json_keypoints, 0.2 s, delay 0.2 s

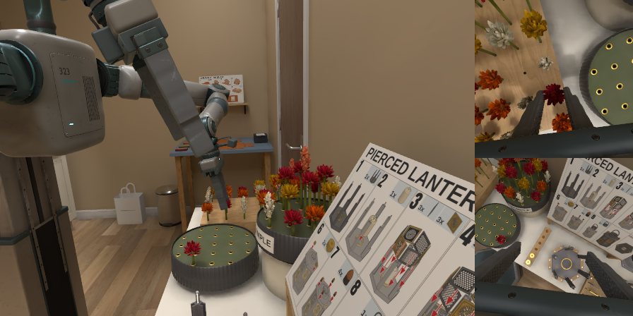R 515 -391 417, 34 16 -93, 43 -90 0, 128. L 489 126 108, 21 -1 -98, -5 -100 0, 38. Base. Camera 613 -780 475, -8 97 -23, 100 7 -5
{"right": {"points": [474.0, -410.2, 528.2, 482.9, -323.9, 417.1, 547.0, -457.3, 417.2]}, "left": {"points": [463.7, 127.5, 225.7, 487.7, 96.9, 108.5, 490.6, 155.1, 108.4]}, "base": [0.0, 0.0, 0.000]}

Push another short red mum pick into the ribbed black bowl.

{"right": {"points": [473.6, -410.1, 528.3, 482.7, -323.8, 417.2, 546.8, -457.2, 417.4]}, "left": {"points": [477.2, 90.1, 300.3, 501.0, 62.6, 183.0, 503.6, 114.8, 183.0]}, "base": [0.1, 0.1, 0.000]}
